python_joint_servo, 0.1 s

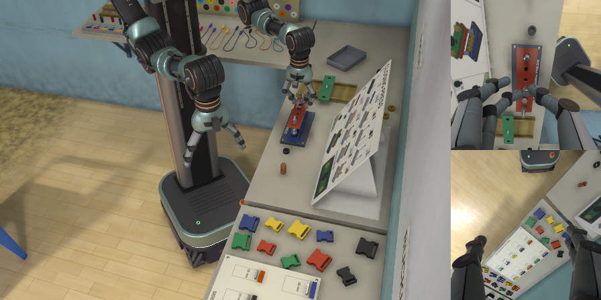R joints 45 -8 68 -6 -112 -87, 620 -172 322, 0 0 -100, 0 100 0, 126, tips 0 -75 146, 12 74 147, -12 74 147. L joints -12 4 112 4 -100 46, 353 253 144, 0 0 -100, -71 -71 0, 17, tips 0 12 145, 12 -33 147, -12 -11 147. Torso joints 901. Base. Camera 1412 -460 1102, -68 27 -68, 44 90 -8
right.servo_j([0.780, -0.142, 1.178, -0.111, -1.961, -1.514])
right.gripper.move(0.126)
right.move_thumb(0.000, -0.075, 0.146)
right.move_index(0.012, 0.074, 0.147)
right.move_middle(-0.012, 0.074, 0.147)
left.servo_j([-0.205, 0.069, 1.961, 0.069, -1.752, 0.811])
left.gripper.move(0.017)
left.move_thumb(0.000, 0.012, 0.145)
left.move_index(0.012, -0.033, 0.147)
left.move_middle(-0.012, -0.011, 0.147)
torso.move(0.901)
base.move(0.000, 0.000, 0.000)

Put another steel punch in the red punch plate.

right.servo_j([0.780, -0.142, 1.178, -0.110, -1.961, -1.514])
left.servo_j([-0.205, 0.067, 1.955, 0.068, -1.746, 0.815])
left.gripper.move(0.003)
left.move_thumb(0.000, 0.008, 0.143)
left.move_middle(-0.012, -0.004, 0.144)
